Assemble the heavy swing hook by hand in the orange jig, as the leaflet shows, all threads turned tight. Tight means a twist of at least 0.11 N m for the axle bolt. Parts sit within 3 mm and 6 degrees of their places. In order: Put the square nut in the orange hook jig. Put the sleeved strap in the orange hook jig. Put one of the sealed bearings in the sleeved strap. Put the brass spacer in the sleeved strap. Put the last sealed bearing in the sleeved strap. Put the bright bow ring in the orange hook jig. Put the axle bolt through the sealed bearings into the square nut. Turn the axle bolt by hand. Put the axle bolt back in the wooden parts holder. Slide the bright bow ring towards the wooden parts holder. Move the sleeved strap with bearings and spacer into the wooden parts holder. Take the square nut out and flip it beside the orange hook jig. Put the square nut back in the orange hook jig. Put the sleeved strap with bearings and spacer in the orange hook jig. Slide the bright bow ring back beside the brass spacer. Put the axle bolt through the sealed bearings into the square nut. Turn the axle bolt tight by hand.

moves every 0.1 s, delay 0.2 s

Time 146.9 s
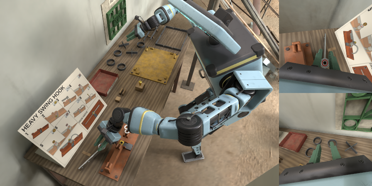C550 R483710548418557496495500600030e587672599 L455729351441571462438489578014e554667340

L524500511508516506500
L524500511508516506500
L524500511509516505500
L524500511510516505500e532502480
L525501511510516504500
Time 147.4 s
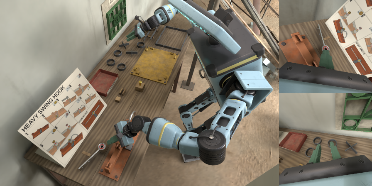C550 R483710548418557496495500600030e587672599 L468729357425565492466472590000e572668323

L524502511509516503500
L520509509507513502500
L515516507506509502500
L509518504504506501500
L503514501
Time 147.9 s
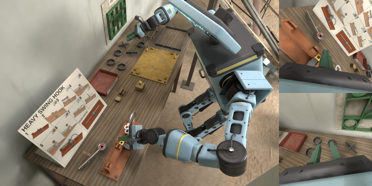C550 R483710548418557496495500600030e587672599 L481730363423558524495456589000e586670315

L501508501
L500503500
L500501499
hold
hold
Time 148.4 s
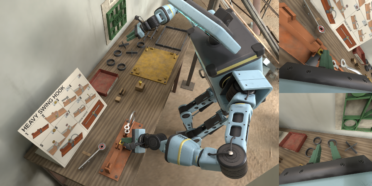C550 R483710548418557496495500600030e587672599 L484736364423557530500453588000e587674314

hold
L498501501
L496503501
L495505501
L494506502500500501500
L494506502
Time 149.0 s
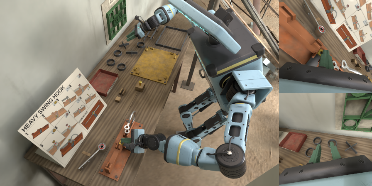C550 R483710548418557496495500600030e587672599 L482737364423557530500453588000e587674315

L496506501
L498504500
L500505500
hold
hold
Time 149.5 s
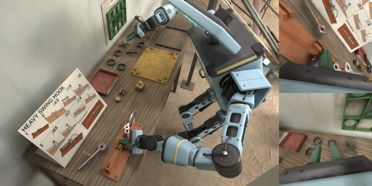C550 R483710548418557496495500600030e587672599 L480740365423556530500453588000e584677316

L502502499
L505502498
L508502497
L511502496
L512502496e509498496
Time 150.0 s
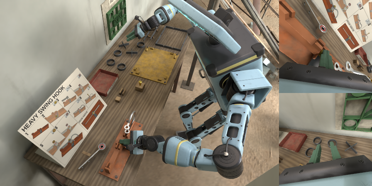C550 R483710548418557496495500600030e587672599 L481740364423556530500453588000e585678315

L513502496e509496496
L513502496e511500496
L512502495e512502496
L509502497e509502497
L506502498e506503498
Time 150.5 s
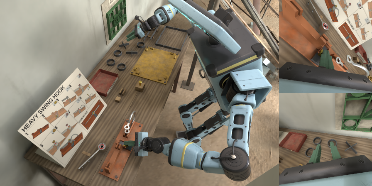C550 R483710548418557496495500600030e587672599 L488740362423556530500453588000e591678313

hold
L502501500
L501497500
L500494500
L500490500498501500500
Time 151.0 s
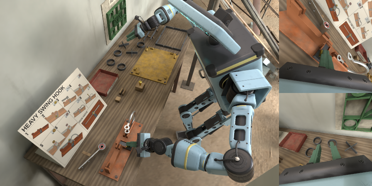C550 R483710548418557496495500600030e587672599 L490741361423556530500453588000e594678312

L501490500496502501540
L501493499495504501540
L502497498493506502540
L502499498492506502528
L503501499492506502500
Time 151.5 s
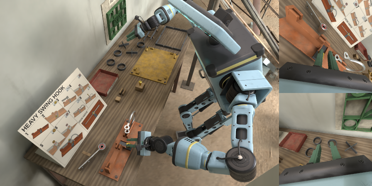C550 R483710548418557496495500600030e587672599 L490736361423557530505458591023e595675312

L503500499492507502500
L503500498491507502500
L502500498491506503500
L503500499492506502500
L503500498492506502500e503498499
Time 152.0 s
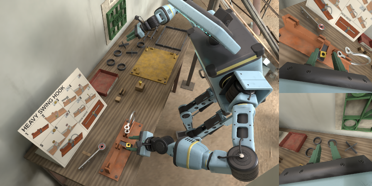C550 R483710548418557496495500600030e587672599 L492736360425559530518474595044e595672312

L502499499492507502500e504503499
L503501498492507502500
L503500498492506502500
L502500499492505502500
L502499499494505502500
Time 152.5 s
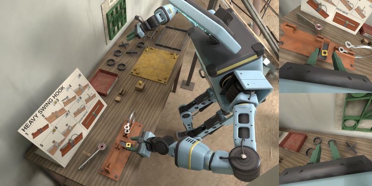C550 R483710548418557496495500600030e587672599 L493736359426560530530490595044e597672311

L502500499496504501500
L501500499497502501500
hold
hold
hold
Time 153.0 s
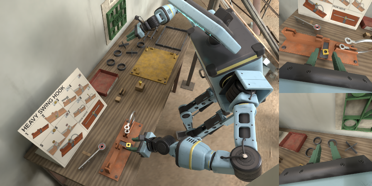C550 R483710548418557496495500600030e587672599 L494736358426561529537500593044e597671311

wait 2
L500500500500499500500
L499501501500498500500
L499502502500496500500
L499502502500493501500
L499503502500492501500
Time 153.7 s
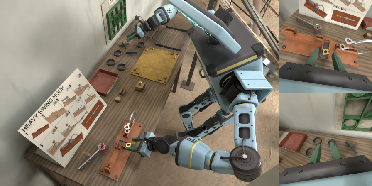C550 R483710548418557496495500600030e587672599 L494736359426561527535500594044e597672311

L499503502501491501500
L499502502501491501500
L498502501500491501500
L498502502500492501500
L498503502500493501500
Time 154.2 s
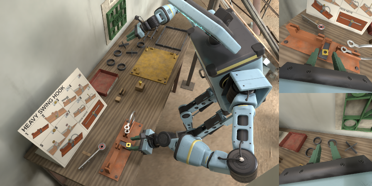C550 R483710548418557496495500600030e587672599 L493738359421560516519500598044e597677311

L496506502500495501500
L494509502501497501500
L494508501
L496506501
L498503500499500500500
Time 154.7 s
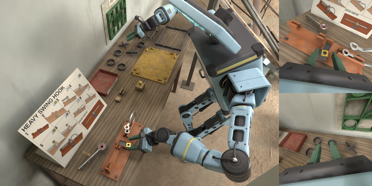C550 R483710548418557496495500600030e587672599 L491741360419558508509499600044e593681313

hold
hold
L500500500500500500460
L500500500500500500460
L500500500500500500461
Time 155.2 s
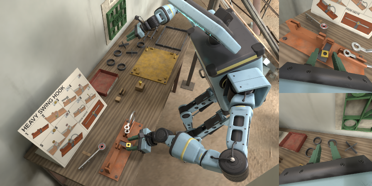C550 R483710548418557496495500600030e587672599 L490742360419558508509500600044e592682313

hold
hold
hold
L502495501
L505489501501500499500
L512482502505500496500
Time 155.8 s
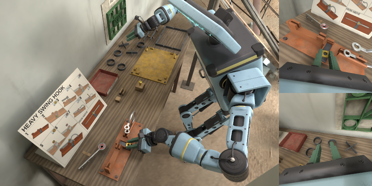C550 R483710548418557496495500600030e587672599 L490742360419558507509500600021e592682313

L519479502508499492500
L523482502510498489500
L525488503512498487500
L525493504513498487500
L524495505513497487500
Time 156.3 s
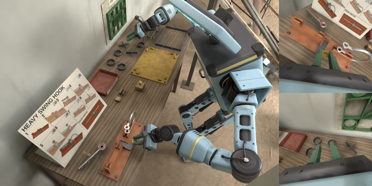C550 R483710548418557496495500600030e587672599 L499733361427567514506486599021e598676311

L524497505513498486500
L523498505513498486500
L522499505513498486500
L522499505513498486500
L521499506513498487500
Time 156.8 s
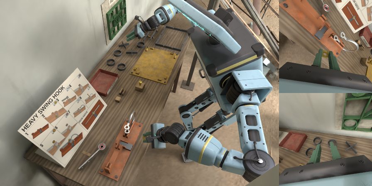C550 R483710548418557496495500600030e587672599 L513731364445578530495461592021e607674309

L520499507513497487500
L517498508513497487500
L514497509514498488500
L512496510514498488500
L510495511514497488500
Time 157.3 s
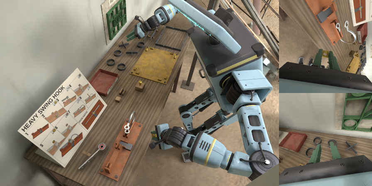C550 R483710548418557496495500600030e587672599 L523730368462579548479442579021e612674308

L508494513515497489500
L507493513515497489500
L505492514515497489500
L502492514515497489500e492498500
L500491515515497489500
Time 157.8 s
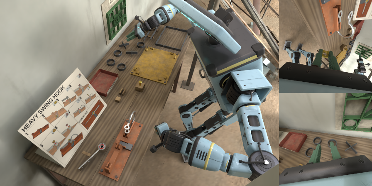C550 R483710548418557496495500600030e587672599 L528726375475570567461429559021e611674308

L499489515515497490500
L498490517515497490500
L496490517515497490500
L494489517515496490500
R500500499500500500514 L493488518515496490500
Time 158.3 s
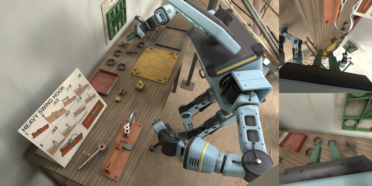C550 R483710548418557496495500600030e587672599 L528721384483551584444425535021e606675309

R500499495 L492487518515496491500
R500497488499499500500 L491487518516496491500
R499494476499498500500 L489488518516496491500
R498491465499497499500 L488487519515496491500
R498489456498495499500 L487486519515496490500
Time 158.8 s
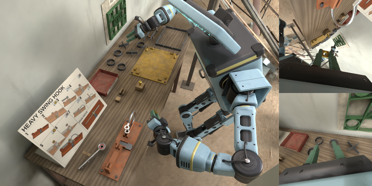C550 R483709544418557495494501600044e586673598 L523714394484528595429430508021e600677310

R499487450497495500500 L486486518516495490500
R500486448498495500500e461507485 L487486518516496491500
R501486447498494500500e460505482 L487486518515496491500
R502486447498494500500e459505478 L486486518515496491500e486510507
R503487447497495499500e459505475 L486486518516496491500e486511508
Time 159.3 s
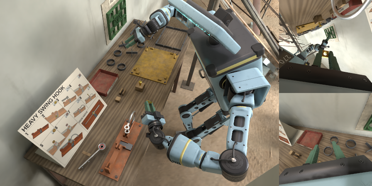C550 R482702518419557485485504599044e569677593 L516707404479502598418445484021e591683313

R504486447497495499500e459502471 L485486518516496490500
R505487448498495500500e461501469 L486488517515496490500
R507486448498494500500e464500468 L486487518515496491500
R508486448497494499500e466498464 L486486517515496491500
R510486449498495499500e467497461 L486487516515496490500
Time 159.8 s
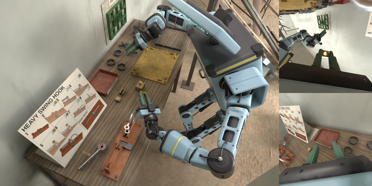C550 R484695489422557474475509596044e546679578 L508699414471478593412469465021e584690318

R513486448498495499500e470494461 L487488516514497490500
R515486449498494500500 L489490513512497492500
R517487451498494500500 L491491510510497494500
R519487451497495499500 L494494508507498496500
R519486451497495499500e482491457 L496496505504499497500
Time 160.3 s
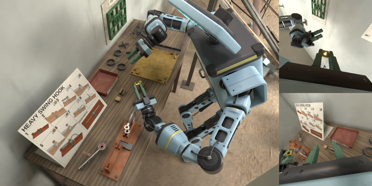C550 R491687460426557464465513593044e529677557 L500693422460461583411495455021e578700324

R519486453498495499500e486487456 L498499502
R518488456498495499500e490489458 L500499500501500500500
R514492461498495499500 L500499500
R508500469499496499500
R501504480499498500500
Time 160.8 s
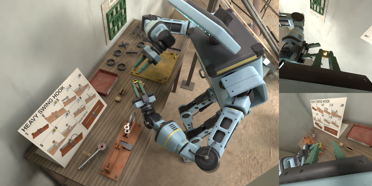C550 R501680434431557455457518588044e520672532 L499691424458457580412500453021e576704327

R497507490
R497505496
hold
hold
hold
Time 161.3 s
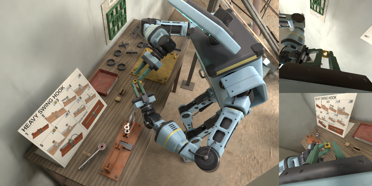C550 R502682427432556453455519587044e519673524 L499691424458457580412500453021e576704327

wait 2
R498503500
R496506499500501500500
R494510497
R493511496500501500500
R494509496
R496507497
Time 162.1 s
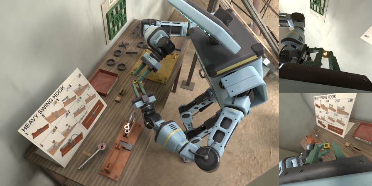C550 R500685426432557453456519588044e519674524 L499691424458457580412500453021e576704327

R498504498
hold
hold
R500500500500500500460
R499500500500500500460
